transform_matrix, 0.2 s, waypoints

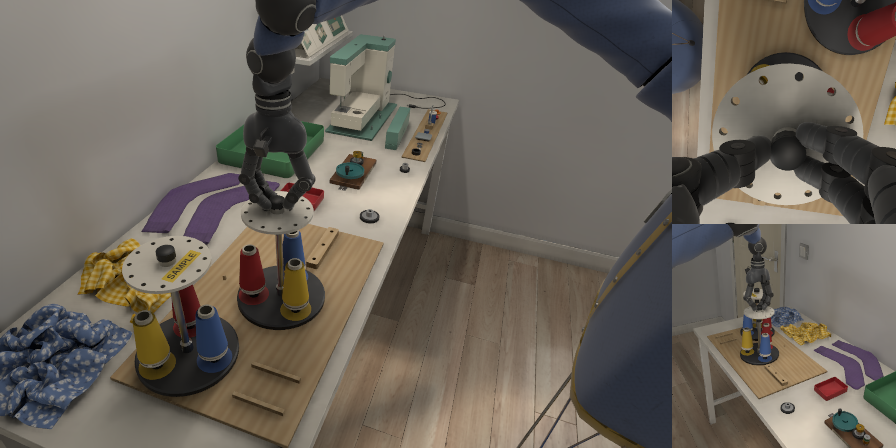R 733 128 1021, 0 -1 -100, 94 35 0, 17, tips 0 -20 176, 15 19 177, -15 19 178. Base. Camera 223 684 1503, 45 -67 -58, -81 -58 4
matrix: -0.354 0.935 -0.001 0.733 0.935 0.354 -0.007 0.128 -0.007 -0.004 -1.000 1.021; gripper: 0.017; thumb: 0.000 -0.020 0.176; index: 0.015 0.019 0.177; middle: -0.015 0.019 0.178
base: 0.000 0.000 0.000

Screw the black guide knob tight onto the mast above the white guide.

matrix: -0.372 0.928 -0.002 0.734 0.928 0.372 -0.007 0.130 -0.006 -0.004 -1.000 1.023; gripper: 0.018; thumb: 0.000 -0.022 0.176; index: 0.015 0.020 0.177; middle: -0.015 0.021 0.178
